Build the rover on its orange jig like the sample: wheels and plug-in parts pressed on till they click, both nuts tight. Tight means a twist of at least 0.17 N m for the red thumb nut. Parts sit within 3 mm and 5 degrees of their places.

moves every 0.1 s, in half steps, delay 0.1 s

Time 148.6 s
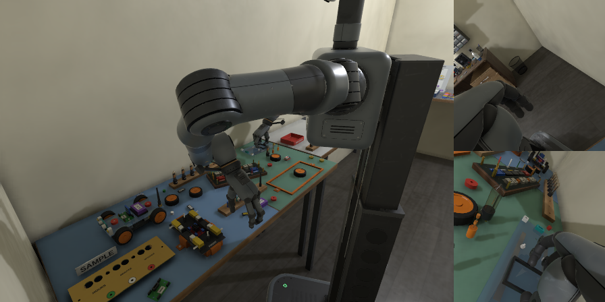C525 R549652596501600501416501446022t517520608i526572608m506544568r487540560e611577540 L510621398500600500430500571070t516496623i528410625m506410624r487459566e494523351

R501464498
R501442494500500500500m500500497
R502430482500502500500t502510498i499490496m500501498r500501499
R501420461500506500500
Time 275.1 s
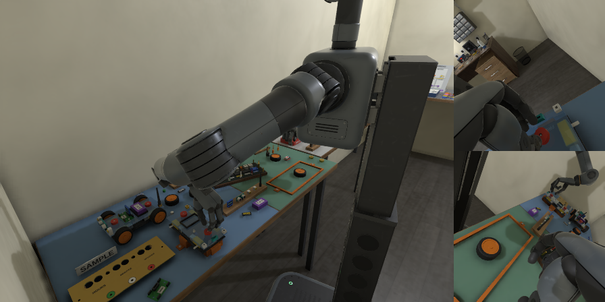C525 R580625543500600500440500420031t517514609i527579610m506544575r487540567e664559518 L482633403500600500415500553014t517469623i525437625m506438625r487460567e491548350

L500502496500382500500
L500502496503382499500
L499500497503382499500
L501500498503382499500
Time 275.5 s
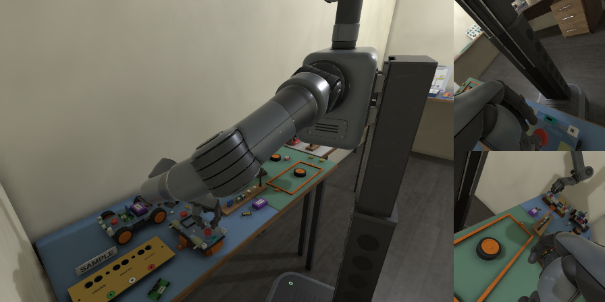C525 R580625543500600500440500420031t517514609i527579610m506544575r487540567e664559518 L482633402500600499405500468014t517469623i525437625m506438625r487460567e500545339

L502502497502382501500
L502514497502382501500
L503528499502386501500
L501526498502452501500
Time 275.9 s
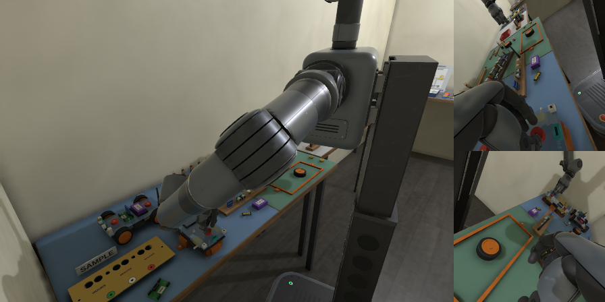C525 R581625543500600500440500420031t517514609i527579610m506544575r487540567e664559518 L482635402500600499464500407014t517469623i525437625m506438625r487460567e511534329

L502514501501546503500
L500510500499604502500
L501510498497620501500m500497502
L501508498497622501500
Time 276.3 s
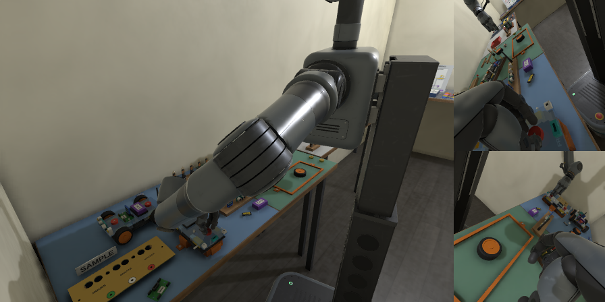C525 R581625543500600500440500420031t517514609i527579610m506544575r487540567e664559518 L482636402500600500436500423013t517469623i525437625m506441623r487460567e509538330

L504506498497622501500t499500501m500494504
L504506498497622501500
L503506499497622501500m500492504
L502506501497622501500t500499500m500491504
